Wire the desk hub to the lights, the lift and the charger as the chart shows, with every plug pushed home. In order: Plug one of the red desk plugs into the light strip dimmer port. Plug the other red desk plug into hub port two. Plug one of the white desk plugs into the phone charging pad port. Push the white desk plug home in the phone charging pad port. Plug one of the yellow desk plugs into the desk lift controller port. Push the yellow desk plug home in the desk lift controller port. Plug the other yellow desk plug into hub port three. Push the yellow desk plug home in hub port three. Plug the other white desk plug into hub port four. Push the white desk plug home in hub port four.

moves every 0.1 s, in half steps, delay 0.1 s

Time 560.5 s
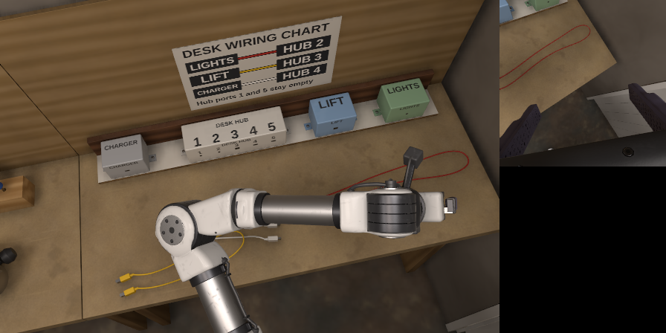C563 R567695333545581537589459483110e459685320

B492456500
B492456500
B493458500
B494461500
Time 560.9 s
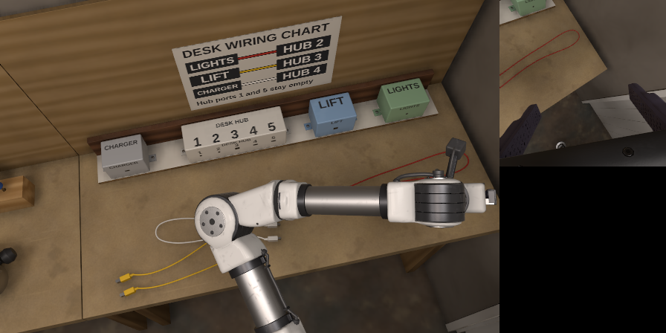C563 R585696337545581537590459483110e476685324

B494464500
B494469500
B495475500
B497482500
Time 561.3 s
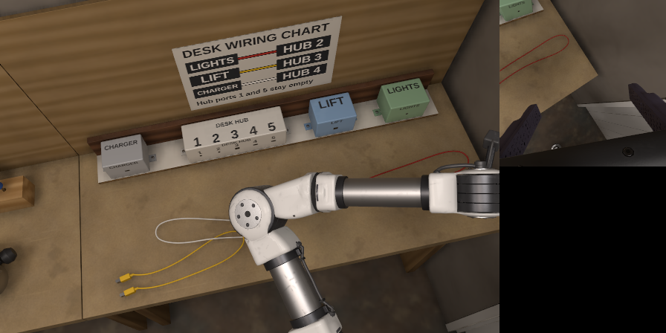C563 R599696340545582537590459483110e491685327

B499489500
hold
hold
hold
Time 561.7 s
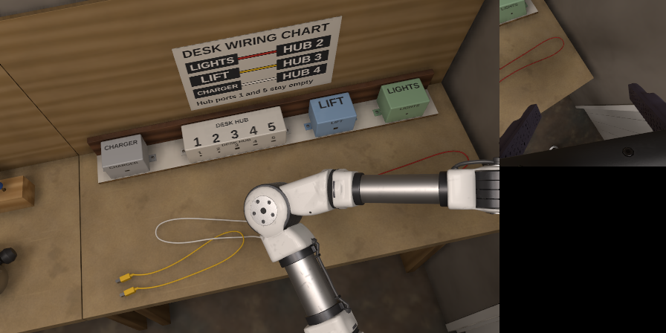C563 R605696341544582537590459483110e496685328

hold
hold
hold
hold
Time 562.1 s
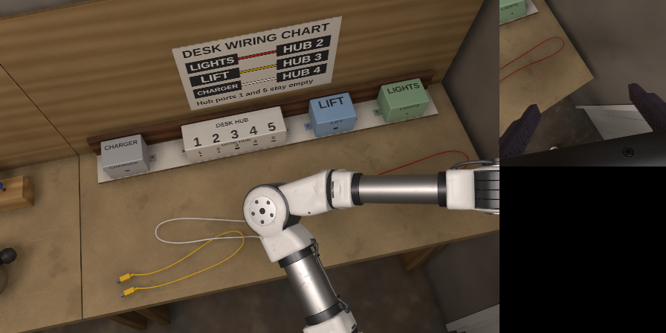C563 R604696341545581537590459483110e496685328

R492508505501492503460
R482516510499482506460
R466528517499472509460
R456538522498466511500
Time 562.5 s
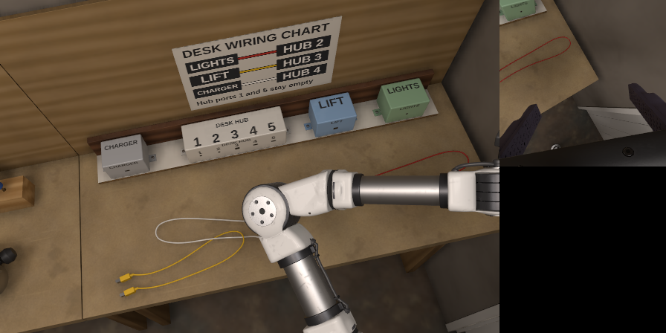C563 R602698342539583540592461490110e495683328

R446548525499462513500
R443552528499460513460
R440554528499462513460
R439554530498462511461
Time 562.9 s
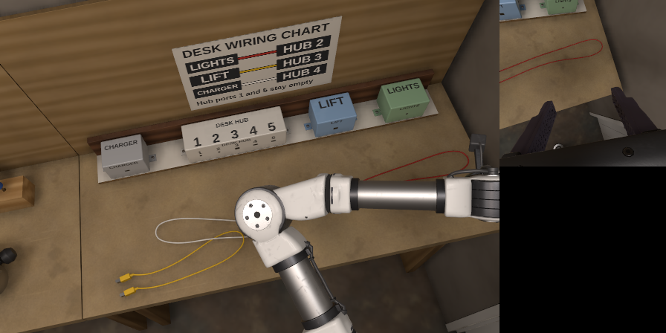C563 R592707347521586547594469515069e492680325

R437554529497462512500e486500492
R440554528499462513500e489502495
R440552528499462513500
R440552528499462513500
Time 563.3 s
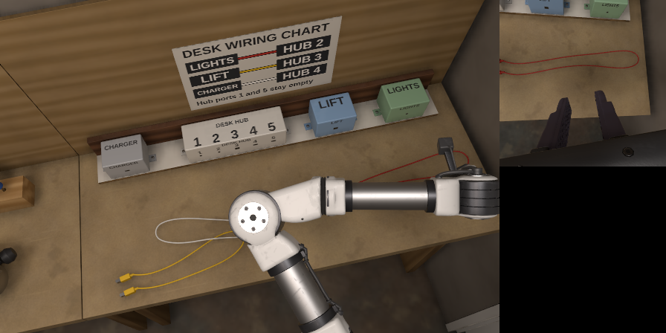C563 R579718353501587549589477539031e489680323

R438552527499462513500
R440554528499462513500
R440554528500462512500e501480494
R440554528500460512500e504472493
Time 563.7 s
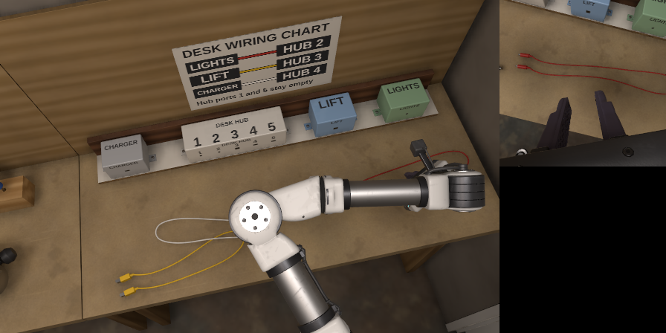C563 R567729359481587546577485561031e488680322

R438552527500460512500
R441554527497462512500
R441554527497462512500
R439554526497462512500
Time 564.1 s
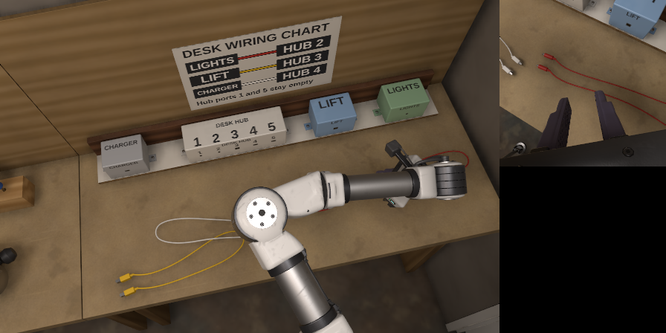C563 R555740364462585537559492580031e489678322

R439554526500462512500
R439554526500464512500e513508510
R441554527500464512500e520496510
R439552526499462513500e520504513
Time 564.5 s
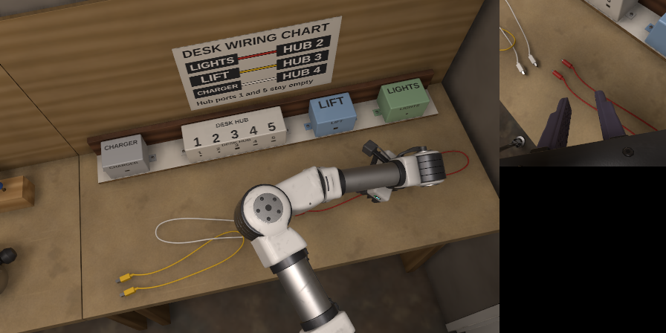C563 R543751370447581524537496593031e491682324

R440554524497462512500
R439556523498462511500e518522516
R440558521500462512500e521514515
R441554522500462512500e524520518
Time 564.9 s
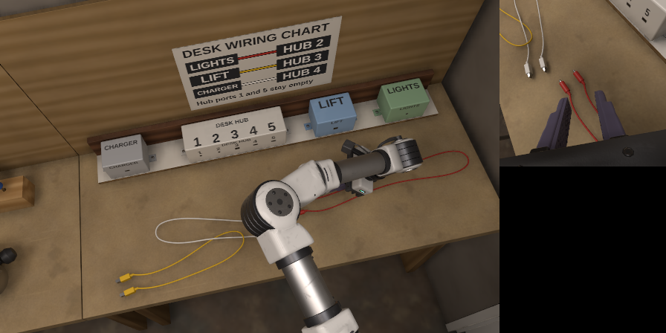C563 R531762375436576507511500599031e494684327

R443552519500462512500e517538518
R448550515498464511500e520536517
R462540507498468511500e525522516
R475526503499474509500e525514513
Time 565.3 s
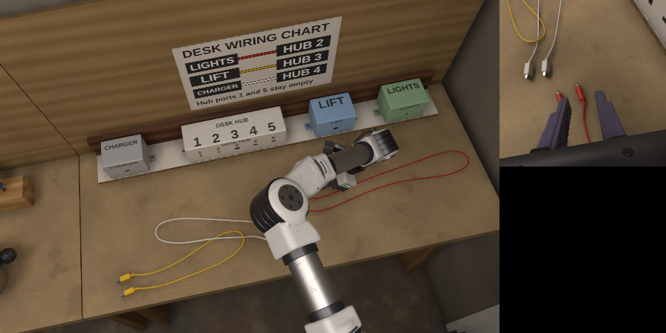C563 R520773378430571489485501599031e498690331

R488512500e513504506
Re503502502
R500500500500500500500
hold
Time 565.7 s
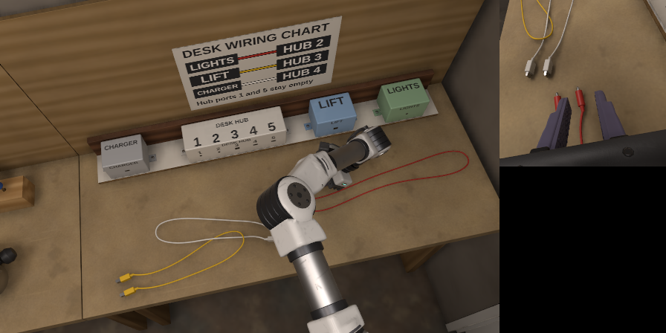C563 R518775378429568483477500597031e502691332

hold
R491520492500496500500
R482540484500494500500
R475554480500492500500
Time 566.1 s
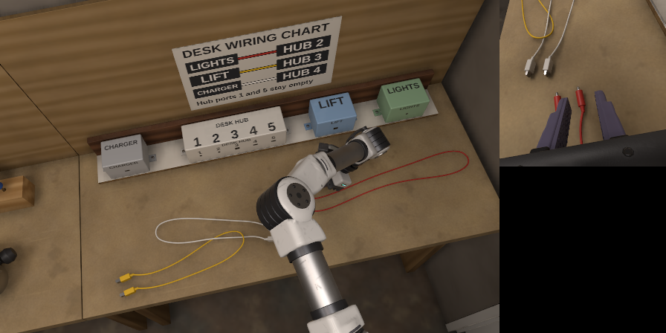C563 R517777377429568481475500597031e502692332

R476552482503494499500
R477548488
R482542491500498500500
R488534497
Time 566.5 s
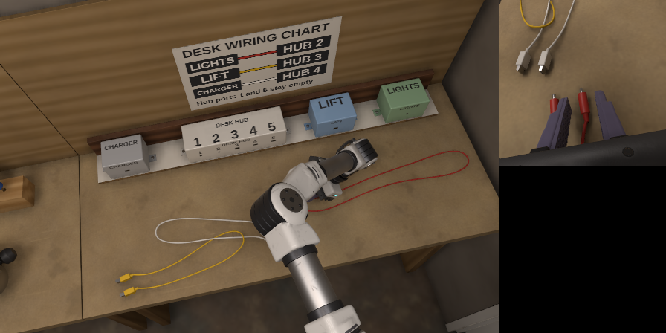C563 R512787374430568480471499596031e498698332

R494528499
R498516499
R498514499501500498469
hold
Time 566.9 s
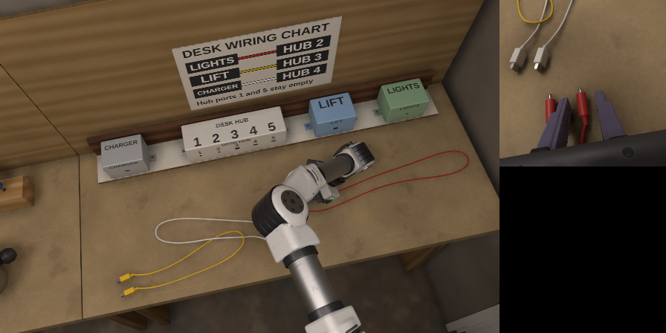C563 R511790374430568479471500596031e499701332

hold
hold
hold
hold
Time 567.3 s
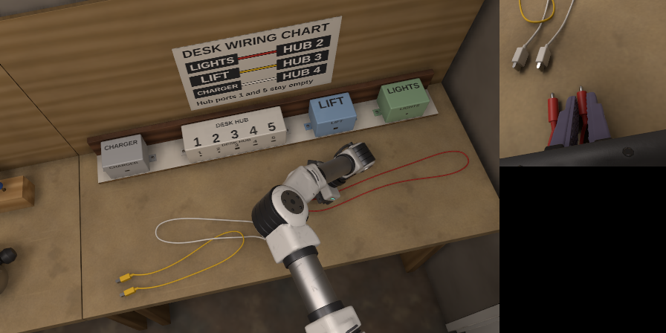C563 R511790373430568478471500596011e499701332

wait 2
R500492504501510498500
R507470504500522500500
R527444510499532502500
R549432516499538502500
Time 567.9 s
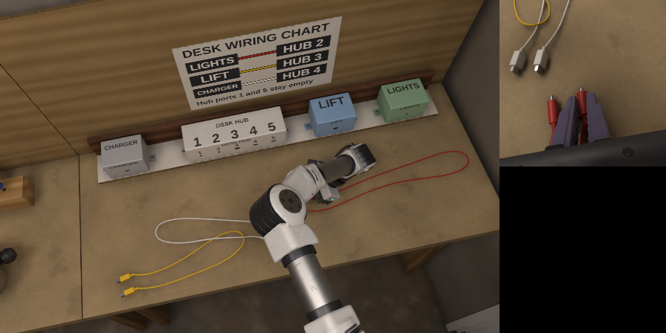C563 R512788374429568483477500597011e498698331

R570438527500542500500
R584450536500542500500
R594462542500542500500
R597468544500542500500
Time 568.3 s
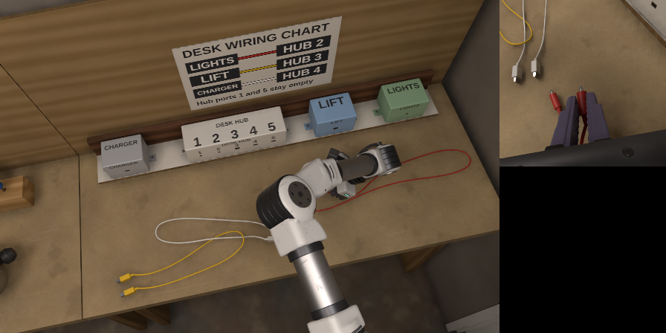C563 R524776379427568503504500600011e503688332

R599478545500544500500
R599484545500544500500
R598488547502544501500
R599490550502542501500
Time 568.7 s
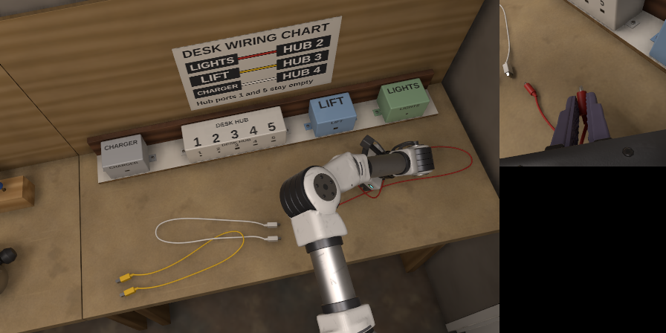C563 R544771387431568524533501594011e514686335

R599494550500542500500
R598498552500542500500
R595502552501544498500
R596504553501544498500
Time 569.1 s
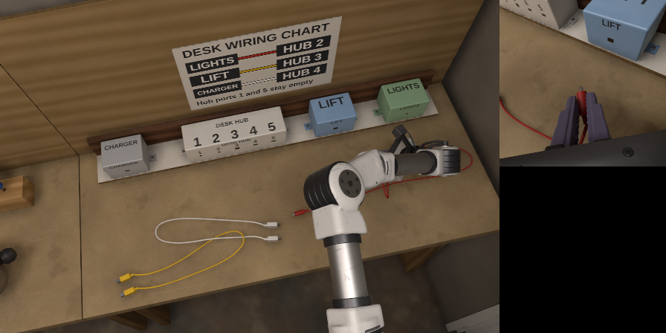C563 R563770397440568543559501581011e526687338

R594508557501544498500
R593510558500544500500
R587514564502544501500
R582518565503544499500
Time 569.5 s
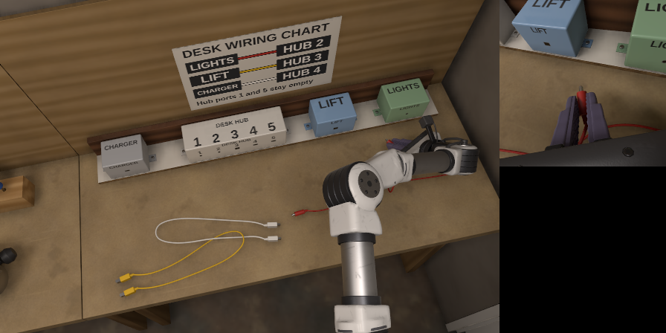C563 R582771408456568559580501560011e535690339

R571522568501544498500e531522503
R556526568501542498500e518526502
R535522557501538498500e501522503
R512520541500530500500e487514501
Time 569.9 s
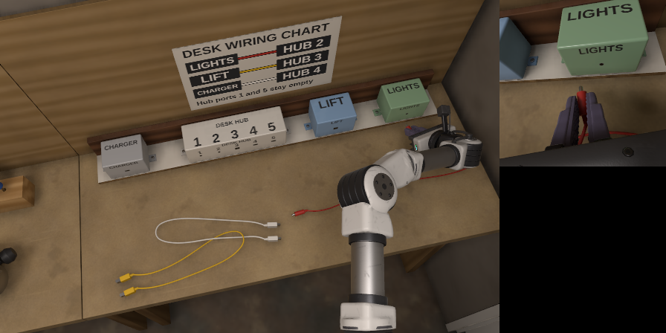C563 R597775421475568569594501534011e541695339

R501512522500518500500
R497506508
hold
hold
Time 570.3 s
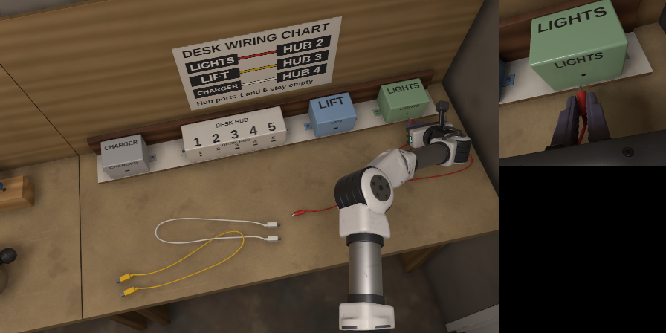C563 R599778426485568572598501520011e540697340

hold
hold
hold
hold
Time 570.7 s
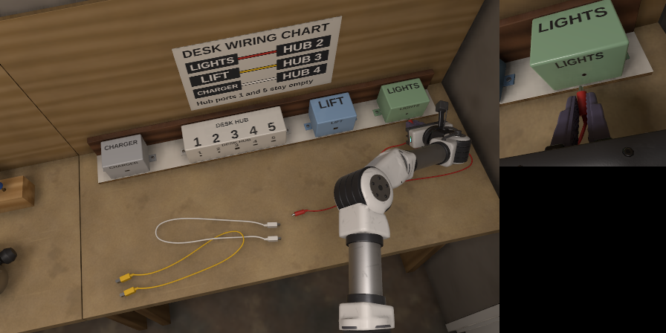C563 R599778426485568572598500520011e540697340

hold
hold
hold
hold
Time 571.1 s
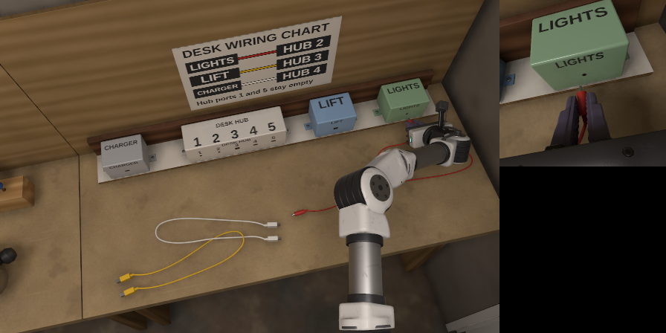C563 R599778426485568572598500520011e540697340

hold
R504510512
R507518523499502497500
R505518526
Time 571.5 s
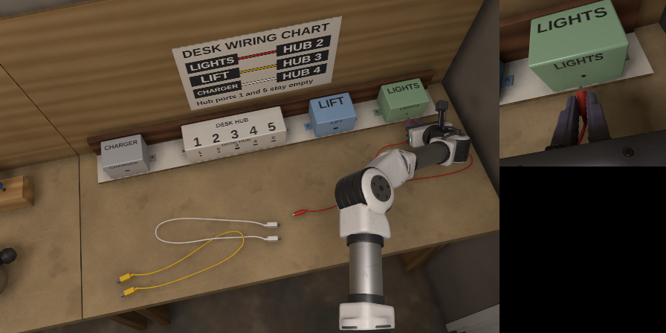C563 R600779428485568572598500520011e540698340

R500508523
R497500520
R497500517
R498500515
